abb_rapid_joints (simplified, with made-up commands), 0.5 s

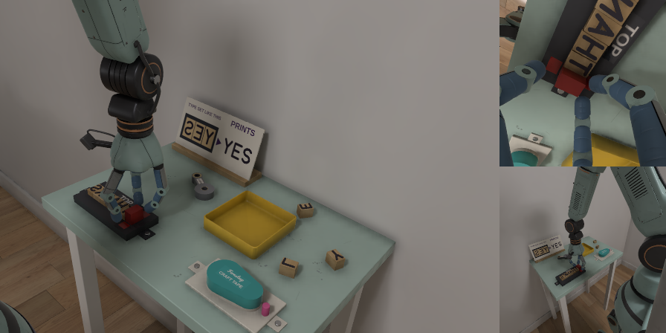R joints -4 21 130 -2 22 14, 342 24 46, -1 0 -100, 99 -15 -1, 39, tips 0 -50 147, 14 8 148, -14 8 148. Torso joints 272. Base. Camera -147 -479 550, 75 42 -52, 53 -85 7
MoveAbsJ [-3.8,20.7,130.4,-1.8,21.6,13.9], v10, fine, tool0;
g_MoveTo 39.0;
Set_thumb [0.0,-50.0,146.8];
Set_index [14.1,8.0,147.8];
Set_middle [-14.2,7.9,147.7];
Set_torso [272.1];
Set_base [0.0,0.0,0.0];

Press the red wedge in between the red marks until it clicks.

MoveAbsJ [-5.1,15.5,129.7,-1.8,27.5,15.0], v80, fine, tool0;
g_MoveTo 39.3;
Set_thumb [0.0,-49.7,146.5];
Set_index [15.1,9.0,146.8];
Set_middle [-15.2,8.9,146.7];
